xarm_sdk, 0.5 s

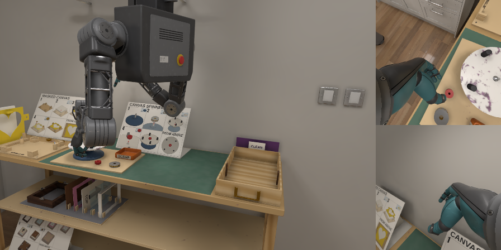R 515 -249 388, 52 6 -85, 50 -83 25, 48, tips 15 3 124, 15 90 125, 6 44 74, -10 40 66. L 305 117 101, 4 -62 -78, -24 -76 60, 43, tips 14 -18 124, 24 -76 125, 6 -76 126, -10 -40 66. Base. Camera -767 862 533, 55 -81 -23, -82 -57 5
right.set_servo_cartesian([514.8, -249.4, 388.2, 163.7, -27.2, 38.8])
right.set_gripper_position(427)
right.move_thumb(15.3, 3.5, 124.2)
right.move_index(14.8, 89.9, 125.4)
right.move_middle(5.9, 43.5, 73.8)
right.move_ring(-10.1, 40.2, 66.1)
left.set_servo_cartesian([305.3, 117.4, 100.7, 142.5, -10.0, -9.5])
left.set_gripper_position(380)
left.move_thumb(14.5, -17.9, 124.4)
left.move_index(23.9, -76.0, 125.4)
left.move_middle(6.2, -75.7, 125.5)
left.move_ring(-9.8, -40.1, 66.0)
base.move(0.0, 0.0, 0.0)

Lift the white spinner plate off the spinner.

right.set_servo_cartesian([515.0, -249.2, 388.4, 163.7, -27.2, 38.8])
right.move_thumb(15.1, 3.5, 124.8)
right.move_index(15.4, 89.9, 125.7)
right.move_middle(5.9, 43.6, 73.9)
right.move_ring(-10.1, 40.2, 65.8)
left.set_servo_cartesian([347.8, 142.0, 97.9, 122.7, -9.4, 2.3])
left.set_gripper_position(384)
left.move_thumb(14.5, -18.0, 124.4)
left.move_index(24.0, -75.8, 125.5)
left.move_middle(6.1, -76.4, 125.4)
left.move_ring(-9.8, -40.2, 65.3)
